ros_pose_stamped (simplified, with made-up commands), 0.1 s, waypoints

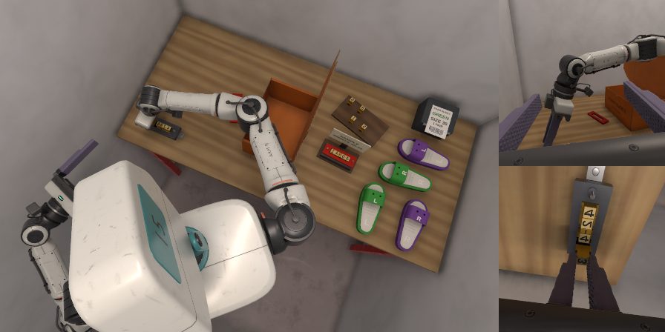R 576 70 891, 24 25 -94, -75 67 -1, 17. L 385 166 1122, 51 -86 0, -85 -51 13, 128. Base. Camera 54 -131 1940, 22 -8 -97, -33 -95 0
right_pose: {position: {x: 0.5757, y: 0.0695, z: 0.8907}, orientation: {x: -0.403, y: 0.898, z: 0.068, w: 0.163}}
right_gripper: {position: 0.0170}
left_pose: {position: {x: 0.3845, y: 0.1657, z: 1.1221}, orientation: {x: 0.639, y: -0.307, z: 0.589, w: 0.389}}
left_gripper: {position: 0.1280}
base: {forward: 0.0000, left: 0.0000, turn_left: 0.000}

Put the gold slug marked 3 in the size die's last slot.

right_pose: {position: {x: 0.5757, y: 0.0675, z: 0.8834}, orientation: {x: -0.399, y: 0.900, z: 0.068, w: 0.163}}
right_gripper: {position: 0.0000}
left_pose: {position: {x: 0.3844, y: 0.1659, z: 1.1227}, orientation: {x: 0.639, y: -0.312, z: 0.588, w: 0.385}}
